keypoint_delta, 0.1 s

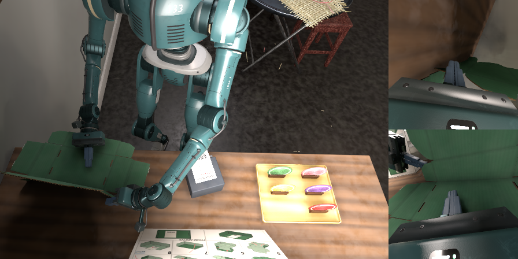R -356 924 383, 10 25 -96, -99 -1 -11, 0. L -243 888 233, -84 55 5, -55 -84 2, 0. Base. Camera 939, 4 86 51, 100 -5 0

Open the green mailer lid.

R500515503500518506500518505 L491504503486468509485479508 B500500500
